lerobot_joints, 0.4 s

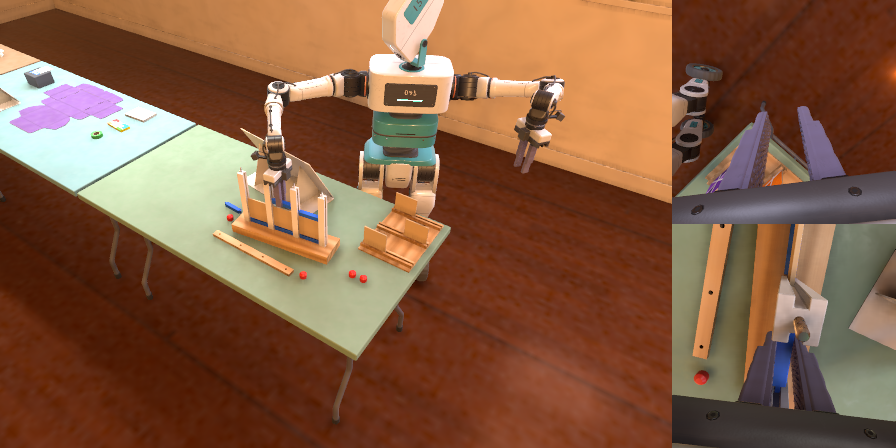R joints 95 66 -103 77 94 -83 -58, 490 -481 193, 0 1 -100, -93 37 1, 17. L joints 117 69 -98 97 102 -105 -38, 430 399 362, 0 0 -100, 92 40 0, 32. Torso joints 396. Base. Camera 1883 -180 1334, -75 -5 -66, -7 100 1
{"right_j1.pos": 95.5, "right_j2.pos": 65.8, "right_j3.pos": -103.2, "right_j4.pos": 76.6, "right_j5.pos": 94.5, "right_j6.pos": -82.7, "right_j7.pos": -58.2, "right_grip.pos": 13, "left_j1.pos": 116.8, "left_j2.pos": 68.6, "left_j3.pos": -98.1, "left_j4.pos": 96.7, "left_j5.pos": 101.9, "left_j6.pos": -105.5, "left_j7.pos": -37.5, "left_grip.pos": 25, "t1.pos": 395.7, "forward.pos": 0.0, "left.pos": 0.0, "turn_left.pos": 0.0}

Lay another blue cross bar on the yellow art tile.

{"right_j1.pos": 93.4, "right_j2.pos": 65.7, "right_j3.pos": -103.3, "right_j4.pos": 76.5, "right_j5.pos": 94.1, "right_j6.pos": -80.3, "right_j7.pos": -58.2, "right_grip.pos": 0, "left_j1.pos": 116.8, "left_j2.pos": 68.6, "left_j3.pos": -98.2, "left_j4.pos": 96.7, "left_j5.pos": 101.9, "left_j6.pos": -105.5, "left_j7.pos": -37.5, "left_grip.pos": 25, "t1.pos": 395.7, "forward.pos": 0.0, "left.pos": 0.0, "turn_left.pos": 0.0}
